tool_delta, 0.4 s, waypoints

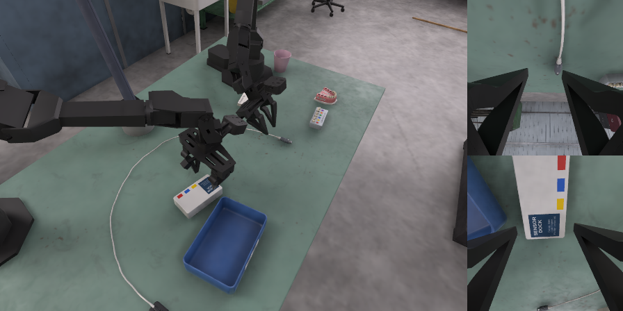R -56 541 409, -2 100 0, -70 -2 72, 66. L 121 556 608, 50 79 -34, 58 -2 81, 39. Camera 608, 2 75 66, 100 -2 0

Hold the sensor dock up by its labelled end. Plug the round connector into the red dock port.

R497499506501499501500 L498507511500500500488
